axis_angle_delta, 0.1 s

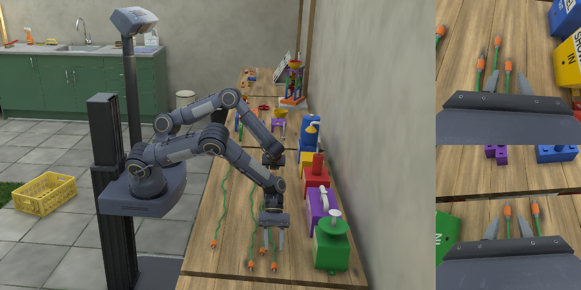R 579 -366 60, 2 -67 -74, -100 -3 0, 40. L 581 278 60, 0 68 -74, 100 0 0, 40. Base. Camera 516 -1505 944, -11 91 -40, 99 12 0

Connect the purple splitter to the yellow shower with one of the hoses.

right position: 0.4 -2.2 -2.6; rotation: -0.09 0.17 -0.98 1.6; gripper: 3.4
left position: 0.1 2.2 -2.7; rotation: -0.19 -0.94 -0.29 0.1; gripper: 3.6
